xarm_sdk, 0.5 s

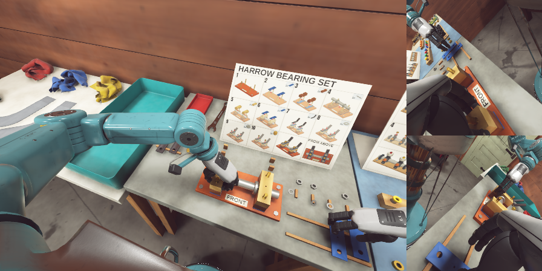R 358 -279 65, 0 0 -100, 2 100 0, 41, tips 15 19 124, 21 75 125, 4 75 125. L 367 76 70, 5 15 -99, -3 99 14, 31, tips 14 -24 124, 21 -69 125, 5 -70 125. Base. Camera 126 28 564, 61 24 -75, 36 -93 0
right.set_servo_cartesian([358.5, -278.9, 65.1, 180.0, 0.0, 179.0])
right.set_gripper_position(365)
right.move_thumb(15.2, 18.7, 123.8)
right.move_index(21.5, 75.0, 125.0)
right.move_middle(4.4, 74.9, 125.1)
left.set_servo_cartesian([366.5, 75.9, 70.5, 171.7, 3.0, -178.7])
left.set_gripper_position(271)
left.move_thumb(14.4, -24.3, 124.1)
left.move_index(21.1, -69.5, 124.9)
left.move_middle(4.5, -70.3, 125.4)
base.move(0.0, 0.0, 0.0)

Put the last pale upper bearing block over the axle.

right.set_servo_cartesian([354.5, -281.7, 26.7, 180.2, -0.5, 180.2])
right.set_gripper_position(362)
right.move_thumb(15.3, 18.5, 123.9)
right.move_index(21.4, 75.1, 124.8)
right.move_middle(4.4, 75.0, 125.0)
left.set_servo_cartesian([366.4, 75.7, 86.9, 171.7, 3.1, -178.7])
left.set_gripper_position(329)
left.move_thumb(14.6, -20.5, 123.9)
left.move_index(21.3, -73.2, 125.0)
left.move_middle(4.5, -74.2, 125.3)
